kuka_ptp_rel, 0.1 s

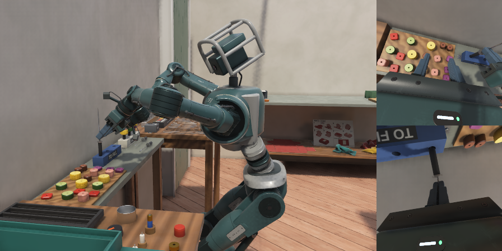R joints 120 -1 -129 91 -133 49 -69, 602 65 913, 85 18 -49, -21 98 0, 2. L joints 125 58 -114 121 -111 68 70, 515 237 964, 68 2 -73, 2 -100 -1, 46. Torso joints 257. Base. Camera -26 1418 1264, 17 -96 -21, -99 -17 0

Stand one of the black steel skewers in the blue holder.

R: PTP_REL {A1 -0.28, A2 -0.02, A3 -0.11, A4 -0.01, A5 -0.38, A6 0.05, A7 0.26}
R: GRIP(0.4)
